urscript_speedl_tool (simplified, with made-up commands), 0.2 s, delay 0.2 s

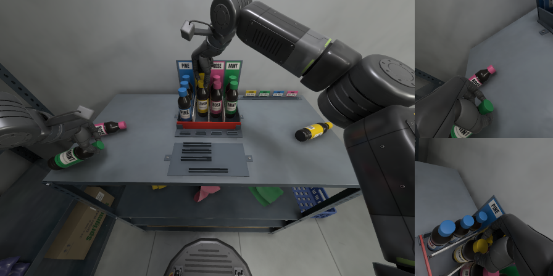R -20 233 485, 0 100 0, -57 0 82, 14, tips 15 26 124, 16 64 125, 6 45 63, -10 43 56, -22 41 51. L -342 332 271, 0 100 2, 32 2 -95, 11, tips 15 -28 124, 15 -66 125, 7 -43 64, -10 -41 57, -21 -41 52. Base. Head 2 40. Camera 1290, 0 74 67, 100 0 0

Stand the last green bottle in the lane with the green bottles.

right: speedl(in_tool([0.000, 0.000, 0.000, 0.00, 0.00, 0.00]), a=5)
right: rq_move(255)
right: set_thumb([0.000, 0.000, 0.000])
right: set_index([0.000, 0.000, 0.000])
right: set_middle([0.000, 0.000, 0.000])
right: set_ring([0.000, 0.000, 0.000])
right: set_little([0.000, 0.000, 0.000])
left: speedl(in_tool([-0.092, -0.003, -0.141, -0.02, -0.01, 0.00]), a=5)
left: rq_move(255)
left: set_thumb([0.000, 0.000, 0.000])
left: set_index([0.000, 0.000, 0.000])
left: set_middle([0.000, -0.005, -0.003])
left: set_ring([0.000, 0.000, 0.000])
left: set_little([0.000, 0.000, 0.000])
set_base([0.000, 0.000, 0.00])
set_head([0.00, 0.00])
